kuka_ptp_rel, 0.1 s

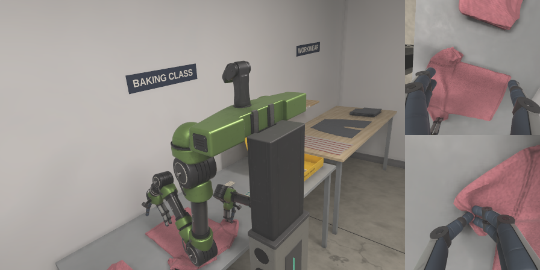R joints -13 -16 111 -40 -97 -88, 358 -226 19, 0 0 -100, -12 99 0, 0, tips 0 -7 147, 12 8 148, -12 8 147. L joints -8 -2 137 -15 -96 -169, 444 206 242, 0 5 -100, 98 19 1, 126, tips 0 75 146, 12 -74 146, -12 -74 146. Torso joints 684. Base. Camera -598 764 1040, 71 -62 -32, -68 -72 -10

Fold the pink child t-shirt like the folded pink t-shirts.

R: SET_middle({middle_x 0.0, middle_y -1.6, middle_z 0.2})
